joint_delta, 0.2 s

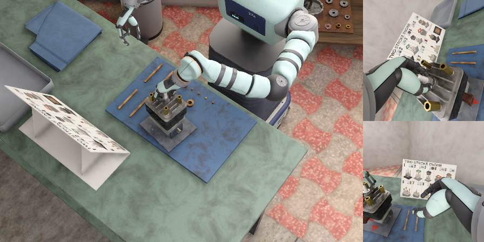R joints 132 97 -98 120 -105 57 -107, 528 -220 314, 19 59 -79, 95 -31 0, 19, tips 13 17 105, 13 61 106, 5 37 62. L joints 102 39 -56 80 103 -90 53, 606 -5 239, 0 0 -100, -79 61 0, 15, tips 12 -27 104, 20 -55 105, 5 -54 105. Torso joints 178. Base. Camera 1276 623 1719, -37 -31 -87, -62 79 -2

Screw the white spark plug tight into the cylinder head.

R500502500502500501500501t500501500i500499500m500500500 L468464578399633476159485t502488496i499508498m500505498 B500500500
